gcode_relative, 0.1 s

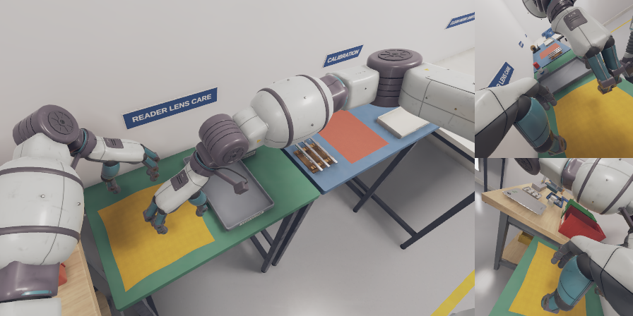R 510 236 964, 1 -2 -100, 14 99 -2, 76, tips 21 10 153, 34 106 155, 9 106 155. L 670 299 970, 0 0 -100, -3 100 0, 76, tips 21 -10 153, 34 -106 155, 9 -106 155. Base. Camera 190 332 1586, 51 -40 -76, -53 -84 8

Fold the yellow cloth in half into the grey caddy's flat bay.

T1 G91 G1 X-1.6 Y3.8 Z-1.3 A0.4 B-0.4 C0.4 S76.1
T2 G91 G1 X0.0 Y-0.5 Z0.4 A0.0 B0.0 C0.0 S76.6
